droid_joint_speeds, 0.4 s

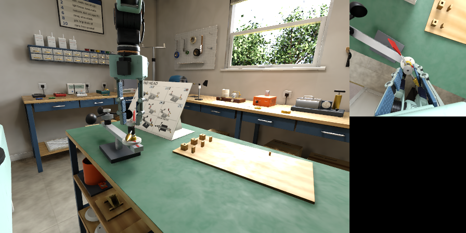R joints 24 35 67 120 -42 53 -153, 377 203 167, -1 0 -100, 65 -76 0, 38. Torso joints 456. Base. Camera 122 -257 294, 68 70 -23, 72 -69 2

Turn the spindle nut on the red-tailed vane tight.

[0.03, 0.05, 0.06, 0.00, -0.06, 0.04, -0.28, 0.72, 0.000, 0.000, 0.000, 0.000]
